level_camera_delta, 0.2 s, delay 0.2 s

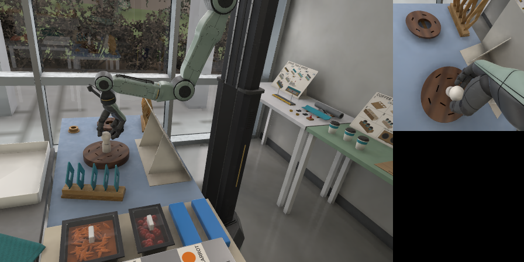R -358 600 1096, -29 90 -32, 61 43 67, 47, tips 18 24 149, 31 89 150, 8 90 150, -14 52 69. Base. Camera 1486, 5 44 90, 99 -11 0

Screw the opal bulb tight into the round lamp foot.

R500500501500485500504t502498500i500502500m500501500r500497510 B500500500
